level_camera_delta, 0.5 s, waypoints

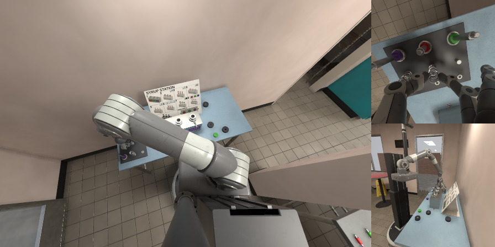R -415 872 296, 0 100 3, 4 -3 100, 19, tips 0 -21 175, 30 114 166, 0 21 177, -30 113 166. Base. Head 0 63. Camera 944, 0 89 45, 100 0 0

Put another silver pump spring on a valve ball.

R531438501500500500485t500520492i500487508m500469486r500485509 B500500500
